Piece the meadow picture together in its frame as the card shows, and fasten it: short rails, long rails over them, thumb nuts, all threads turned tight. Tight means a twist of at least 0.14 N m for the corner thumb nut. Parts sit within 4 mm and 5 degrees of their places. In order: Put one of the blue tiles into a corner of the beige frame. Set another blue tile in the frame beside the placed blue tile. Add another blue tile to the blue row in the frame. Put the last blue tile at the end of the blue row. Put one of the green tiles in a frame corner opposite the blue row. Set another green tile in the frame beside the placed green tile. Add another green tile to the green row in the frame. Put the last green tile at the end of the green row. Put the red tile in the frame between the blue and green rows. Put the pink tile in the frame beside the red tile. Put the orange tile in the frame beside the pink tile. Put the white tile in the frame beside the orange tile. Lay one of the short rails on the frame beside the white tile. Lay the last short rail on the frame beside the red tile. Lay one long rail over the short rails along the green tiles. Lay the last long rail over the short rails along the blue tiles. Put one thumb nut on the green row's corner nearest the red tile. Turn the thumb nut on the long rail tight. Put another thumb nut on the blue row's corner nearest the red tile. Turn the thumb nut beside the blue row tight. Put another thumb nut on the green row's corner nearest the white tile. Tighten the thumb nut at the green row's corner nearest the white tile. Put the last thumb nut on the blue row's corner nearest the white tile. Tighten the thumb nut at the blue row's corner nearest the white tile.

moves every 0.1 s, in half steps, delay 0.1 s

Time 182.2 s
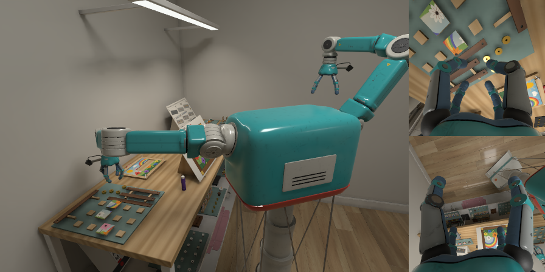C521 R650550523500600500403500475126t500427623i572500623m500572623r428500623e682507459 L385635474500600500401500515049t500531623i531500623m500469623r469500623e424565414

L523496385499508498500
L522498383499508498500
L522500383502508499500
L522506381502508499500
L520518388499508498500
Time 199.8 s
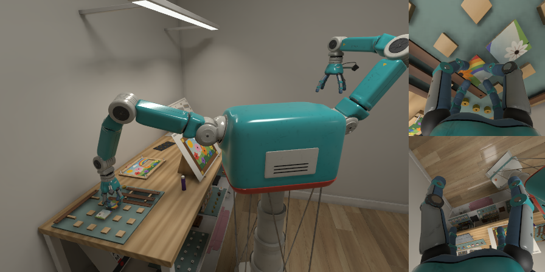C521 R660550528500600500400500491126t500427623i572500623m500572623r428500623e682507460 L387659459500600500470500405036t500523621i527500623m500474622r474500622e425545444

hold
L500480500
L498454501
L497428508
L500448509
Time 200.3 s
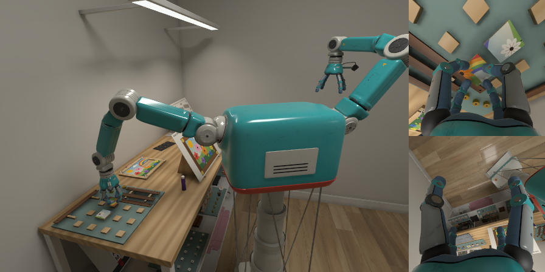C521 R660549528500600500400500491126t500427623i572500623m500572623r428500623e682507460 L387653459500600500470499405033t500521621i527500623m500475622r474500623e426541444

L500480504
hold
hold
hold
hold
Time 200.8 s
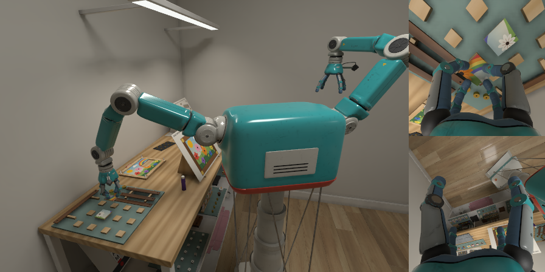C521 R660550528500600500400500491126t500427623i572500623m500572623r428500623e682507460 L387648460500600500470500405033t500521621i527500623m500475622r474500623e428537444

hold
hold
hold
hold
hold
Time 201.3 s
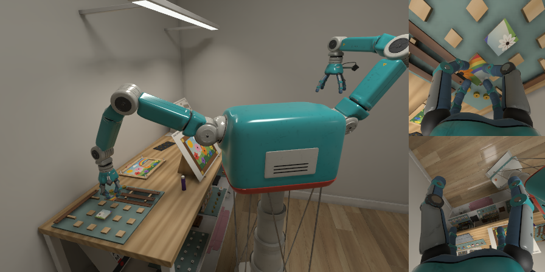C521 R660550528500600500400500491126t500427623i572500623m500572623r428500623e682507460 L387648460500600500470500405033t500521621i527500623m500475622r474500623e428537444

hold
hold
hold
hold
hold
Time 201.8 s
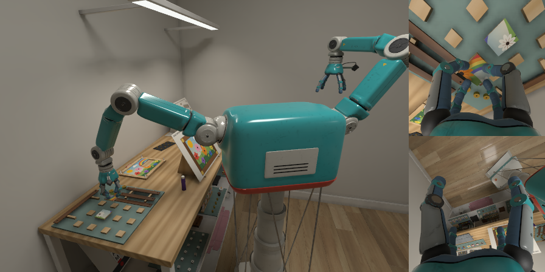C521 R660550528500600500400500491126t500427623i572500623m500572623r428500623e682507460 L387648460500600500470500405033t500521621i527500623m500475622r474500623e428537444

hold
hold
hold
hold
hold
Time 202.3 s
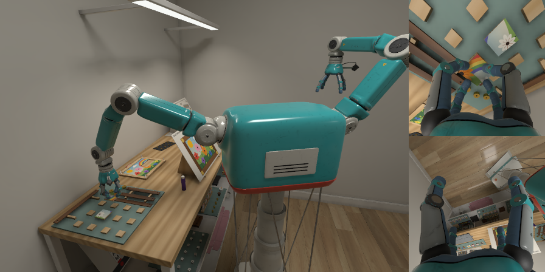C521 R660550528500600500400500491126t500427623i572500623m500572623r428500623e682507460 L387648460500600500470500405033t500521621i527500623m500475622r474500623e428537444

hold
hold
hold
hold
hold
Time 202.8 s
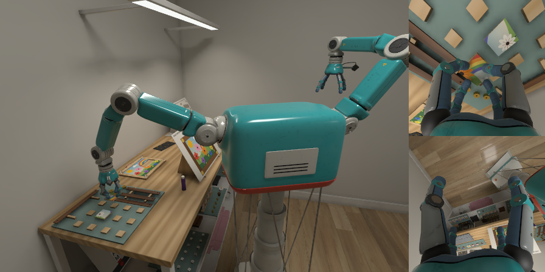C521 R660550528500600500400500491126t500427623i572500623m500572623r428500623e682507460 L387648460500600500470500405033t500521621i527500623m500475622r474500623e428537444

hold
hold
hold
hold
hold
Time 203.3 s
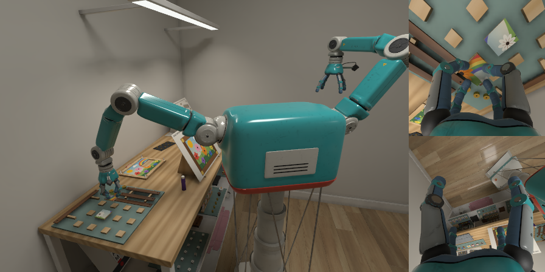C521 R660550528500600500400500491126t500427623i572500623m500572623r428500623e682507460 L387648460500600500470500405033t500521621i527500623m500475622r474500623e428537444

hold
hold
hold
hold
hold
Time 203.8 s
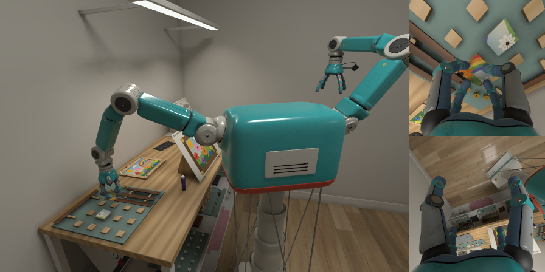C521 R660550528500600500400500491126t500427623i572500623m500572623r428500623e682507460 L387648460500600500470500405033t500521621i527500623m500475622r474500623e428537444

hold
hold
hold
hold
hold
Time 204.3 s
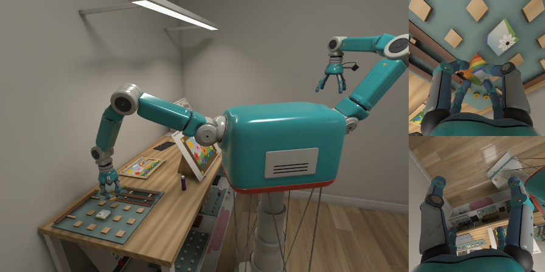C521 R660550528500600500400500491126t500427623i572500623m500572623r428500623e682507460 L387648460500600500470500405033t500521621i527500623m500475622r474500623e428537444

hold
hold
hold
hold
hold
